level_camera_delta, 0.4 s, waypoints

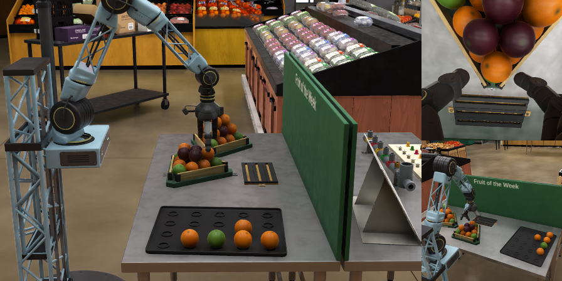R -15 704 2349, 1 100 0, -2 0 100, 65, tips 0 -45 176, 30 110 168, 0 43 178, -30 107 170. Base. Camera 845, 0 28 96, 100 1 0

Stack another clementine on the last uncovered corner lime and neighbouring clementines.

R519480412500495500503t500498500i500514489m500502500r500516489 B500500500
